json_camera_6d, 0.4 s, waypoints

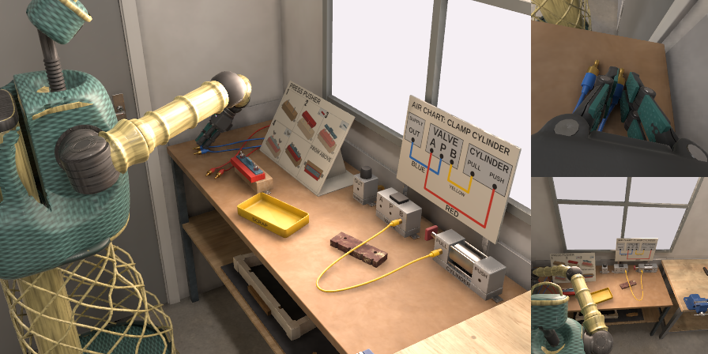R -252 -142 2454, -64 75 19, -29 -46 84, 15. Camera 1109, -5 -87 -49
{"arm": {"position": [-0.252, -0.142, 2.454], "rotation": [-0.712, -0.485, -0.508, -0.288, -0.457, 0.841], "gripper": 0.015}}

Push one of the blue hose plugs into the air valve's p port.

{"arm": {"position": [-0.249, -0.153, 2.444], "rotation": [-0.713, -0.484, -0.508, -0.288, -0.458, 0.841], "gripper": 0.000}}
